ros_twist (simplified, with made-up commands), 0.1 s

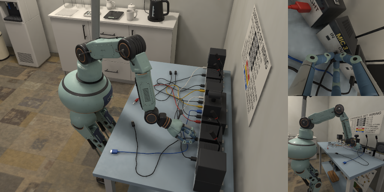R 623 -238 51, 88 5 -47, 27 -86 43, 5, tips 0 -13 144, 3 1 141, -12 9 145. Base. Camera 596 -1158 1027, -20 76 -62, 97 25 0

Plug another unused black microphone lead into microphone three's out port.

twist: {linear: {x: 0.019, y: 0.003, z: 0.001}, angular: {x: 0.00, y: 0.00, z: 0.00}}
gripper: {position: 0.017}
thumb: {thumb_x: 0.000, thumb_y: -0.006, thumb_z: 0.012}
index: {index_x: 0.000, index_y: 0.000, index_z: 0.000}
middle: {middle_x: 0.000, middle_y: 0.000, middle_z: 0.000}
cmd_vel: {linear: {x: 0.000, y: 0.000}, angular: {z: 0.00}}
